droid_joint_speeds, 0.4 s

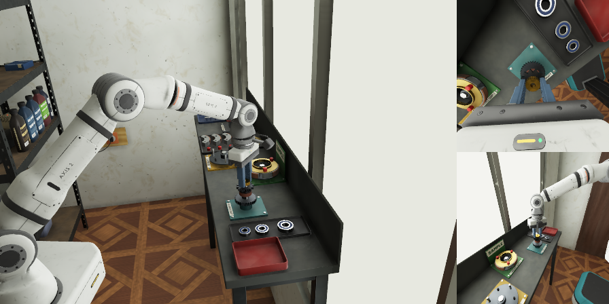R joints -42 44 72 0 65 -113, 548 436 107, 0 0 -100, -43 -90 0, 29. Torso joints 504. Camera 635 -608 700, -11 90 -43, 99 10 -5

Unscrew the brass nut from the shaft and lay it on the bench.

[0.00, 0.00, 0.00, 0.00, 0.00, -2.01, 0.99, 0.000]
